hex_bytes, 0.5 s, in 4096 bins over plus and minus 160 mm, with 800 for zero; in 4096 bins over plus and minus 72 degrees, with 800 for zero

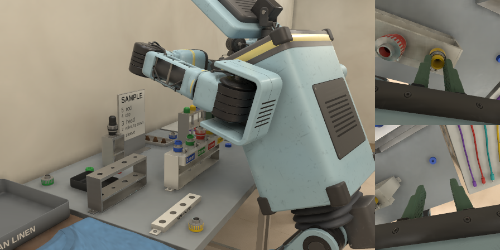R 206 257 1544, 0 100 0, 65 0 76, 44. L 94 343 1318, -1 100 0, 38 0 92, 23. Base. Camera 501, 1 26 97, 100 -2 0

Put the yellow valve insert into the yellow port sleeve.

800800800800800800990800800800800800800B15800800800
